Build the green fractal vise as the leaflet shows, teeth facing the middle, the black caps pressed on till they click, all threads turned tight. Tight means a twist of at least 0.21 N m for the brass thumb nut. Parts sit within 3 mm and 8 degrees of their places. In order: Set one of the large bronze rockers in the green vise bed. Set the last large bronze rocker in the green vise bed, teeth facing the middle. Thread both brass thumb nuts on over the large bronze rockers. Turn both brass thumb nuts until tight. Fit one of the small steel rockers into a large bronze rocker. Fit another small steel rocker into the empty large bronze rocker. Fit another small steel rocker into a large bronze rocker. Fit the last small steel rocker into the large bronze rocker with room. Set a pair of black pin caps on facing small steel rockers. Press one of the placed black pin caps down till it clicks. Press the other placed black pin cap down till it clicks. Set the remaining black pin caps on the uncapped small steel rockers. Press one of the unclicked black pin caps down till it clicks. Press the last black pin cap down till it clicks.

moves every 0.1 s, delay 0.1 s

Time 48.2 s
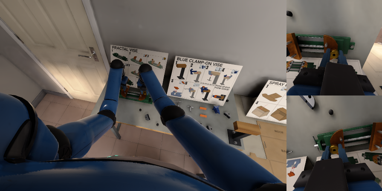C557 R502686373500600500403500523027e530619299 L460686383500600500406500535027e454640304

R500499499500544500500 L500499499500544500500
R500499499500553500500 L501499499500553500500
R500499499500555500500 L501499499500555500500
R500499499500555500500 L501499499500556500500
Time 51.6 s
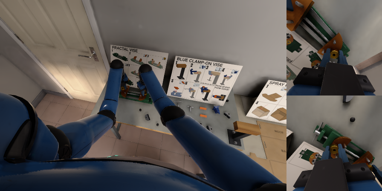C557 R502687373500600500415500447027e530619299 L460687383500600500410500457028e454640304

hold
R500500500 L500500499
R500500500500496500500 L500500499500496500500
R499498500500476500500 L500498500500477500500
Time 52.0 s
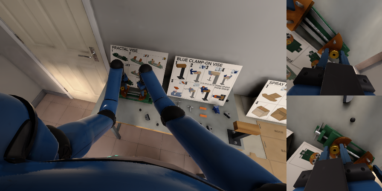C557 R502687373500600500416500445036e530619299 L460687383500600500411500455036e453640304

R499496500500456500500 L500496500500456500500
R500496500500447500500 L500496500500447500500
R500497499500445500500 L500497499500445500500
R500498499500445500500 L500498499500445500500
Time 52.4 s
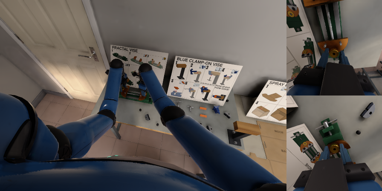C557 R502685373500600500476500403036e530619299 L460685383500600500465500406036e454640304

R500499499500445500500 L500499500500445500500
R501500500499445500500 L500500500500445500500
R500500500499445500500 L500500500500445500500
R500500500500445500500 L500500500500445500500
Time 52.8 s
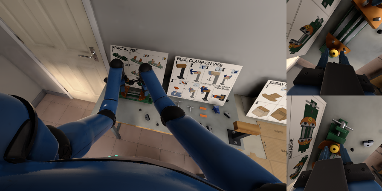C557 R502685373500600500557500418036e530619299 L460685383500600500547500412036e454640304

R500500500500445501500 L500499500500445500500
R500499500500445501500 L501499499500445500500
R500499499500445500500 L501500499500445500500
R500500499500445500500 L500500500501445500500
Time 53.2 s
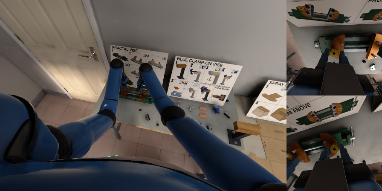C557 R502685373500600500599500488036e530619299 L460685383500600500597500477036e454639304

R500500500500445500500 L499499500501445500500
R500499500500445500500 L500499500500445499500
R500499500500445500500 L500500500500445499500
R500500500500445500500 L500500500500445500500
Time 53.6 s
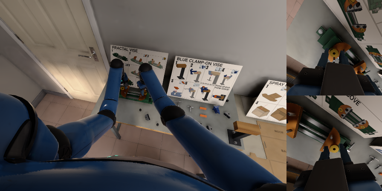C557 R502685373500600500575500567036e530619299 L460685383500600500582500558036e454640304

R500500500500445500500 L500500499500445500500
R500499500500445501500 L500499499500445500500
R500499499500445501500 L500499500500445499500
R500500499501445500500 L500500500501445499500
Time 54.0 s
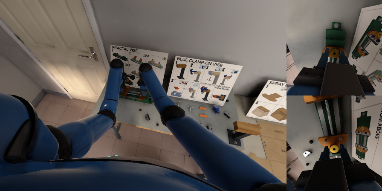C557 R502685373500600499500501600036e530619299 L460685383500600500511500599036e454639304

R500500500501445500500 L500500500500445500500
R500501500500445500500 L500501500500445500500
R500502500500445500500 L500501500500446500500
R500503500500445500500 L500503499500445500500
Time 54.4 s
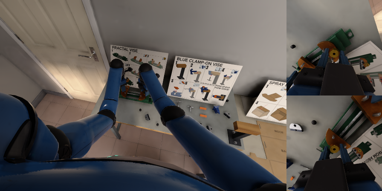C557 R502686373500600500425500566036e530619299 L460686383500600500433500575036e454640304

R500503500500449500500 L500503500500449500500
R500501500500469500500 L500502500500469500500
R500500499500490500500 L500500500500489500500
hold
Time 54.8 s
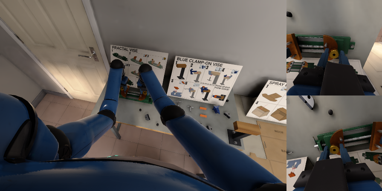C557 R502687373500600500403500523036e530618299 L460687383500600500406500534036e454640304

hold
R500500500500500500464 L500500499500501500464
hold
hold
hold
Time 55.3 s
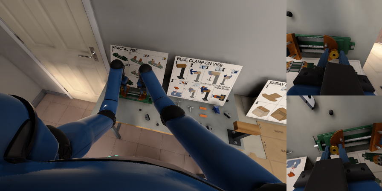C557 R502687373500600500403500523027e530618299 L460687383500600500406500534027e454640304

hold
hold
R500499500500504500500 L501499500500503500500
R500499500500524500500 L501499500500523500500
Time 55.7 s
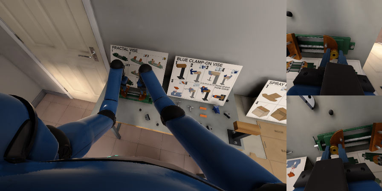C557 R502687373500600500403500525027e530618299 L460687383500600500407500536027e454640304

R500499500500544500500 L501499500500545500500
R500499500500553500500 L501499500500554500500
R500499500500555500500 L501499500500555500500
R500499500500555500500 L501499500500555500500
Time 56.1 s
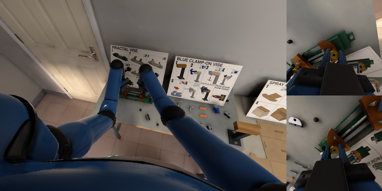C557 R502687373500600500446500584027e530619299 L460687383500600500456500590027e454640304

R500499500500555500500 L501499499500555500500
R500499500500555499500 L501499499500555500500
R500499500500555499500 L501499499500556500500
R500499500500555500500 L501499499500556500500
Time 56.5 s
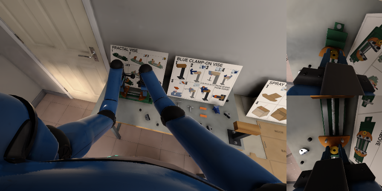C557 R502687373500600500528500596027e530619299 L460687383500600500538500592027e454640304

R500499500500555500500 L501499499500555500500
R500499500500555500500 L501499499500555500500
R500499500500555500500 L501499498500555500500
R500499500500555500500 L501499498500556500500
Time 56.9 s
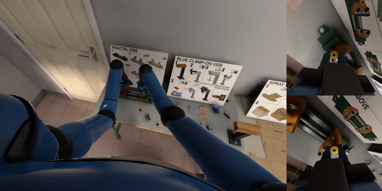C557 R502687373500600500590500543027e530619299 L460687383500600500594500533027e453639304

R500499500500555500500 L501499498500556500500
R500499500500555500500 L501499498500555501500
R500499500500555500500 L500499498500555501500
R500499500500555500500 L500499498500555500500
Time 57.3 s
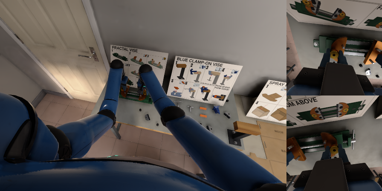C557 R502687373500600500592500461027e530619298 L460687383500600500587500451027e454639304

R500499500500555500500 L500499498500555500500
R500499500500555500500 L500499498500555500500
R500499500500555500500 L500499499500556500500
R500499500499555500500 L500500499500556500500
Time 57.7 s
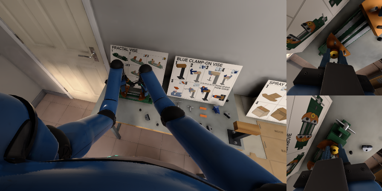C557 R502687373500600500532500405027e530619299 L460687383500600500521500402027e453640304

R500499500499555500500 L499500499501555500500
R500499500500555500500 L499500499501555500500
R500499500500555500500 L499500499500555501500
R500499500500555500500 L500500499501555501500
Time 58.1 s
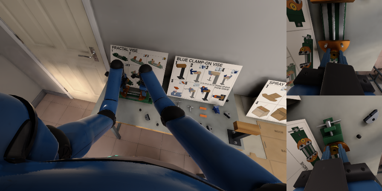C557 R502687373500600500450500413027e530619299 L460687383500600500440500420027e453640304

R500499500500551500500 L500500500501551500500
R500499500500532500500 L500499500500531500500
L500499500500511500500
R500499500500502500500
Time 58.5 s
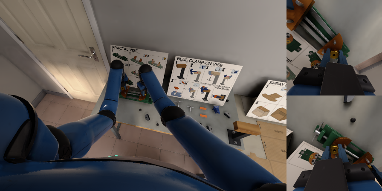C557 R502687373500600500415500447027e530619299 L460687383500600500409500458027e454640304

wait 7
R500499500500500500510 L500499500500500500510
R500499500500500500509 L500499500500500500509
hold
hold
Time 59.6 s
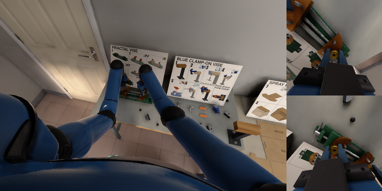C557 R502687373500600500415500447031e530619299 L460687383500600500409500458031e454640304

hold
hold
R500499499499487500500 L500498499500487500500
R500497499500464500500 L500496499500464500500
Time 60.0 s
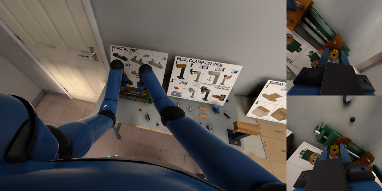C557 R502687373500600500419500441037e530619299 L460687383500600500413500450036e454640304

R500496500500449500500 L500496500500449500500
R500496499500445500500 L500496500500445500500
R500497500500444500500 L500497500500444500500
R500499500500444500500 L500499500500444500500
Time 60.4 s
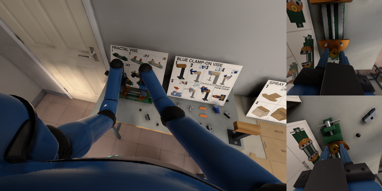C557 R502685373500600500488500401036e530619299 L460685383500600500477500403036e454640304

R500499500500445500500 L501499499500445500500
R500500499500445500500 L501499499500445500500
R500500499500444500500 L500500500500444499500
R500500500500444500500 L500500500500444499500
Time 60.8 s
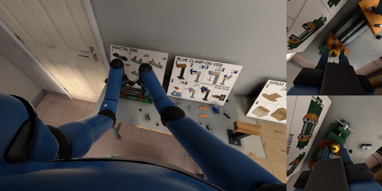C557 R502685373500600500567500426036e530619299 L461685383500600500558500418036e454640304

R500500500500444500500 L500500500500444500500
R500499500500444500500 L500500500500444500500
R501499499500445500500 L500499500500445500500
R501500499500445500500 L500499500500445500500
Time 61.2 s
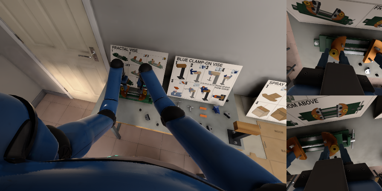C557 R502685373500600500600500502036e530619298 L460685383500600500600500490036e454639304

R500500500500444500500 L500499499500444500500
R500499500500444500500 L500500499500444500500
R500500500500444500500 L500500500500444500500
R500500500500444500500 L500500500501444500500
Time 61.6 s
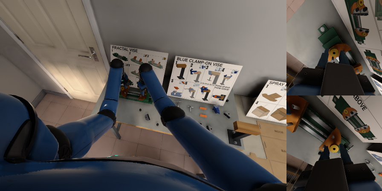C557 R502685373500600500564500577036e530619299 L460685383500600500572500569036e454639304

R500500500500445500500 L500500500501444500500
R500501499500445500500 L500501500500445499500
R500502499500444500500 L500502500500445499500
R500504500500444500500 L500504499500444500500
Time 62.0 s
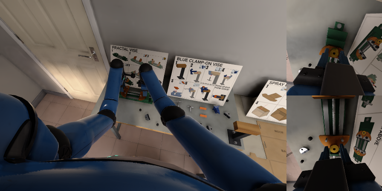C557 R502686373500600500484500599036e530619299 L460686383500600500496500600036e454639304

R500503500501457500500 L500504499500457500500
R500501500501480500500 L500502500500480500500
R500500500500495500500
hold
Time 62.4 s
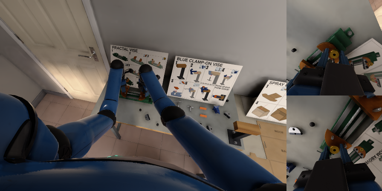C557 R502687373500600500447500585036e530619299 L460687383500600500457500590036e454640304

hold
R500500500500500500464 L500499500500500500464
hold
hold
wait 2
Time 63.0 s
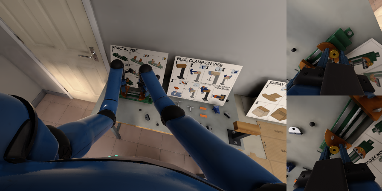C557 R502687373500600500447500585028e530619299 L460687383500600500457500590027e454639304

hold
R500499499500513500500 L500500499500511500500
R500499499500536500500 L500500499500532500500
R500499499500552500500 L500500499500545500500
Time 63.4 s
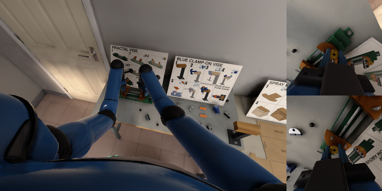C557 R502687373500600500461500592027e530619299 L460687383500600500470500595027e454640304

R500499500500556500500 L500500499500549500500
R500499500500556500500 L500500499500550500500
R500499500500556500500 L500500499500549500500
R500499500500557500500 L500500499500549500500
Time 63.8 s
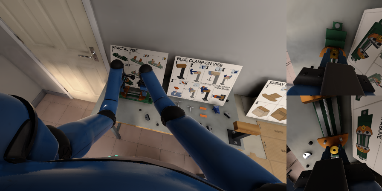C557 R502687373500600500544500590027e530619299 L460687383500600500543500590027e454640304

R500499500500557500500 L500500499500549500500
R500499500500557500500 L500500500500550500500
R500499500500556500500 L500500500500550500500
R500499500500556500500 L500500500500549500500
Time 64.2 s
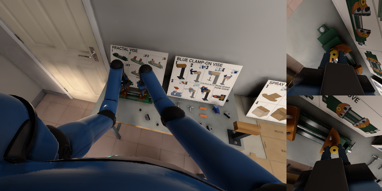C557 R502687373500600500597500524027e530619299 L460687383500600500594500535027e454640304

R500499500499557500500 L500500500500549500500
R500499500499557500500 L501500500500550501500
R500499500500556500500 L501500500500550501500
R500499500500550500500 L501500500500550500500
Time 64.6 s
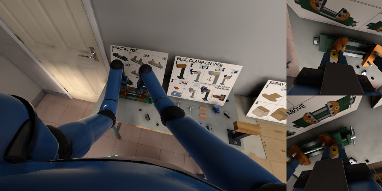C557 R502687373500600500581500442027e530619299 L460687383500600500592500461027e454640304

R500499500500540500500 L501500500500549500500
R501499500500531500500 L501500500500545500500
R501499500500525500500 L501500500501538500500
R501499500500518500500 L501500499501531500500
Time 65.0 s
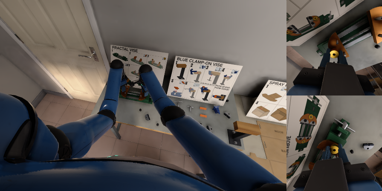C557 R502687373500600500538500407027e530619299 L460687383500600500545500411027e454640304

R500499500500509500500 L501500499500525500500
R500499500500504500500 L501500499500517500500
L501500499500509500500
hold
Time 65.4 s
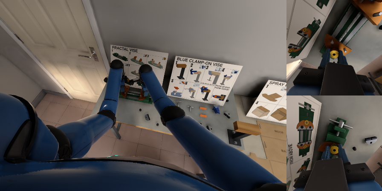C557 R502687373500600500528500404027e530619299 L460687383500600500516500401027e454640304

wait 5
R500498500
hold
hold
R500498500500502500510 L501500499500502500510
R500498500500502500509 L501500499500502500509
hold
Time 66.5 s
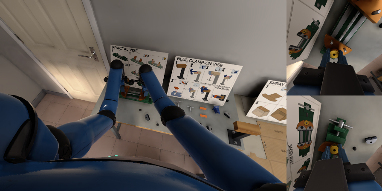C557 R502687373500600500527500404027e530619299 L460687383500600500515500401027e454640303

hold
hold
hold
R501499499
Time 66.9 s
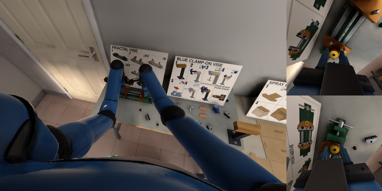C557 R502687374500600500526500403036e530619299 L460687383500600500514500401036e454640304

R500497499
R501493499500499500500 L500498500
R504488499500497500500 L500496500
R512488497500492500500 L501493499501498500500
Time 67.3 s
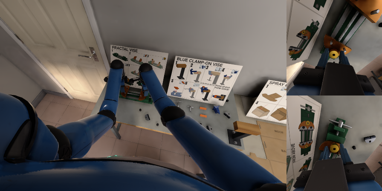C557 R503683373500600500528500404036e530620298 L461686383500600500513500401036e454640304

R524492493500485500500 L503489496502494501500
R537496490500480500500 L509490490504485501500
R550499487500478500500 L517494482508474501500
R558500485500477500500 L526497472511466501500
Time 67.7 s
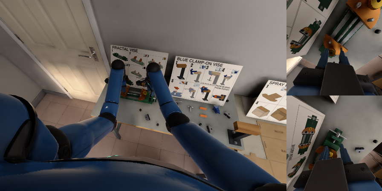C557 R518681369499600500553501415036e539629292 L465683378498600507536507407036e455643297

R561500484500476500500 L536498463513462499500
R562500484500476499500 L541499457514461497500
R562500484499477499500 L542500454514461495500
R561500485499477499500 L542501455514461493500
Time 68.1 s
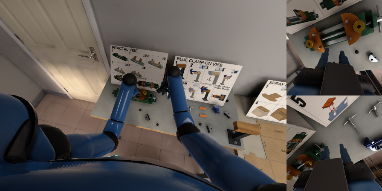C557 R546681363500600500580500440036e551637284 L482682360492596525581521446036e457651276

R560500486500477500500 L541503456514462491500
R559500486500478500500 L539507459515464490500
R558500486500479499500 L534514465515466489500
R557500486500478499500 L528520471514469488500
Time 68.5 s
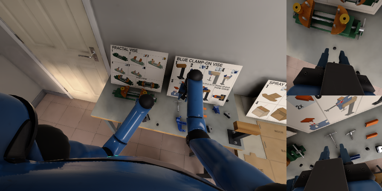C557 R572681356499600500595501470036e561640279 L499685342486590541599514502036e454653261

R559500486500477500500 L520525479512474489500
R561500485500477500500 L512525488509482492500
R562500485500477499500 L505518495504491495500
R562500486500476499500 L501509498501497498500
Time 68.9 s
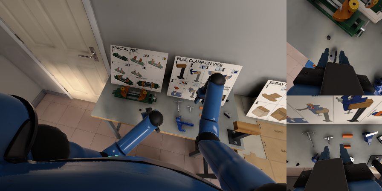C557 R599682350499600500600501505036e572640277 L505695336484585549595500531036e452653258

R562500486500476499500 L500503500
R561499485500477499500
R556499486500477499500
R549500488500477500500
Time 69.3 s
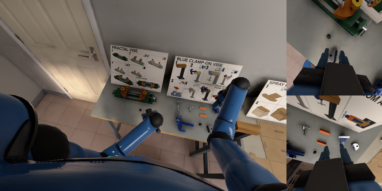C557 R626682343499600500592500540036e584636277 L505696336484585549595500531036e452653258

R536503491500480500500
R522504494500485499500
R510504498500491499500
R503502500
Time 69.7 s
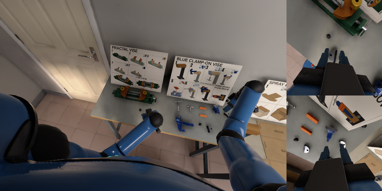C557 R638683341499600500580501560036e589633278 L505696336484585549595500531036e452653258

hold
hold
hold
hold
hold
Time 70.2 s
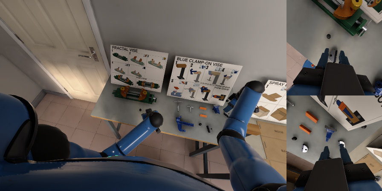C557 R638684341500600500580500560036e589633278 L505696336484585549595500531036e452653258

L500501500
L500502500
L499505501
L499509502
L499510502
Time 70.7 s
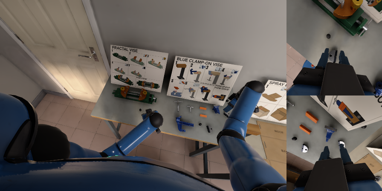C557 R638683341500600500580500560036e590633278 L505698336484585549595500531036e452653258

L499509502
L499507501
hold
L500501500
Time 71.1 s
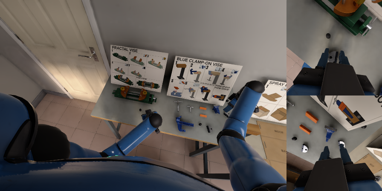C557 R638684341500600500580500560036e589633278 L505702337484585549595500531036e452653258

hold
hold
R500500500500500500506 L500499500500500500464
hold
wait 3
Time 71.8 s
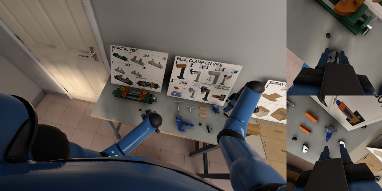C557 R638684341500600500580500560042e590633278 L505702337484585549595500531029e452653258

L500500500
hold
R500498499 L500497500
R501497499 L500491500
R505497499 L499479500
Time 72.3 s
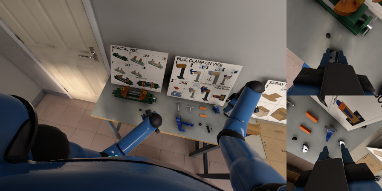C557 R638683341500600500580500560042e590633278 L505701337484585549595500531028e452653258

R510498498 L498468502500501500500
R518509495 L495462508500504500500
R524522493 L490462516500507500500
R522530494 L482472528500510500500
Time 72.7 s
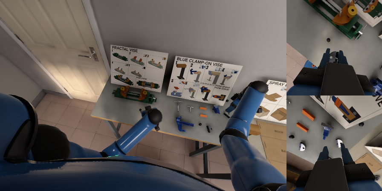C557 R644686339500600500580501560042e594630278 L503687340487586550596499527028e453653259

R515531497 L475485540500512501500
R508523499 L469494549500512501500
R502512500 L466498554501512500500
L465499555501513500500
